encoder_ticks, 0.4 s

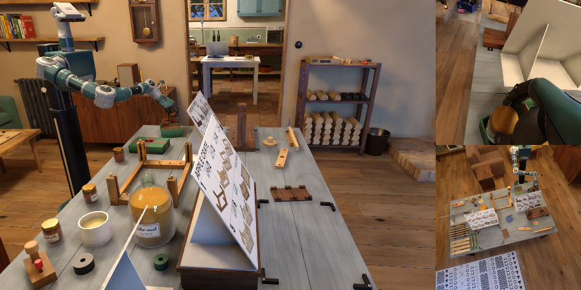R joints 66 -6 -87 79 26 -75 104, 535 272 107, 5 34 -94, 99 -13 0, 42, tips 15 17 124, 24 74 125, 6 75 126, -10 43 56, -22 42 51. Torso joints 689. Base. Camera 1496 -1245 656, -36 84 -40, 92 39 -1
2799,1982,1053,2947,2347,1191,3226,42,15,17,124,24,74,125,6,75,126,-10,43,56,-22,42,51,689,0,0,2048

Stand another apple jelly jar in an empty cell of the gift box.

2788,1981,1048,2938,2335,1202,3228,27,17,38,120,23,64,123,6,64,123,-10,43,56,-21,42,51,689,0,0,2048
